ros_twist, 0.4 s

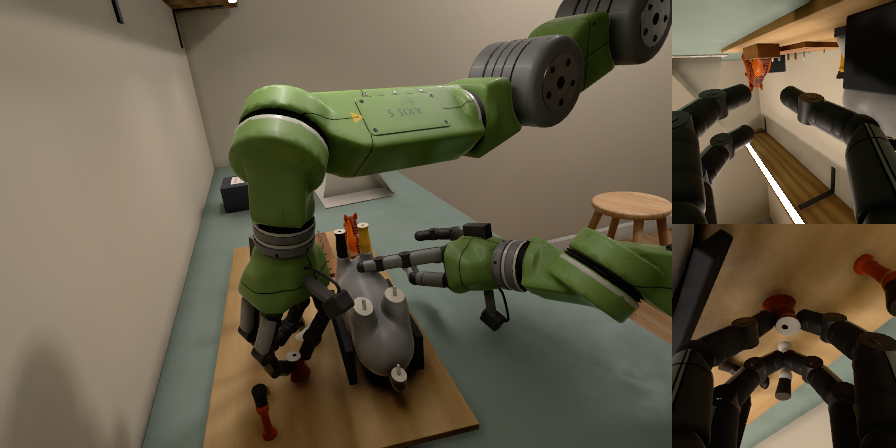R 707 -124 53, 12 -19 -98, 89 46 2, 14, tips 18 -14 146, 18 16 146, -18 5 146, -18 -6 145. L 494 -215 79, 37 -90 -22, 93 37 7, 21, tips 18 4 145, 18 -33 147, -18 -33 146, -18 107 125. Base. Camera 733 260 359, -24 -89 -38, -94 31 -12

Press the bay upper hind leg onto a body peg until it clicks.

right_twist: {linear: {x: -0.002, y: 0.000, z: 0.162}, angular: {x: 0.00, y: 0.00, z: 0.00}}
right_gripper: {position: 0.000}
right_thumb: {thumb_x: 0.000, thumb_y: 0.000, thumb_z: 0.000}
right_index: {index_x: 0.000, index_y: 0.000, index_z: 0.000}
right_middle: {middle_x: 0.000, middle_y: 0.000, middle_z: 0.000}
right_ring: {ring_x: 0.000, ring_y: 0.000, ring_z: 0.000}
left_twist: {linear: {x: 0.000, y: 0.000, z: 0.000}, angular: {x: 0.00, y: 0.00, z: 0.00}}
left_gripper: {position: 0.022}
left_thumb: {thumb_x: 0.000, thumb_y: 0.000, thumb_z: 0.000}
left_index: {index_x: 0.000, index_y: 0.000, index_z: 0.000}
left_middle: {middle_x: 0.000, middle_y: 0.000, middle_z: 0.000}
left_ring: {ring_x: 0.000, ring_y: 0.000, ring_z: 0.000}
cmd_vel: {linear: {x: 0.000, y: 0.000}, angular: {z: 0.000}}
